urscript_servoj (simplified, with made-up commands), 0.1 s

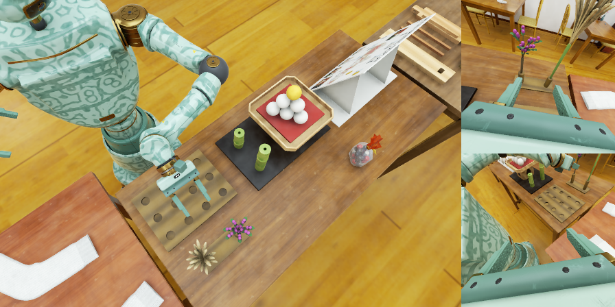R joints 61 51 0 140 -104 120 -34, 311 -181 329, 20 71 -68, 97 -25 2, 110. L joints 95 36 -90 100 57 -92 -68, 666 195 193, 84 18 -52, 21 -98 1, 63. Torso joints 318. Base. Camera 847 219 945, -35 16 -92, 43 90 0
right: servoj([1.0656, 0.8872, -0.0029, 2.4359, -1.8224, 2.0962, -0.5865])
right: rq_move(0)
left: servoj([1.6575, 0.6323, -1.5703, 1.7412, 0.9881, -1.6066, -1.1950])
left: rq_move(109)
set_torso([0.318])
set_base([0.000, 0.000, 0.0000])

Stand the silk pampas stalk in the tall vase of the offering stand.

right: servoj([1.0654, 0.8866, -0.0019, 2.4351, -1.8213, 2.0961, -0.5866])
left: servoj([1.6269, 0.4933, -1.6152, 1.5413, 0.8926, -1.4917, -1.2140])
set_base([0.000, 0.000, -0.0002])
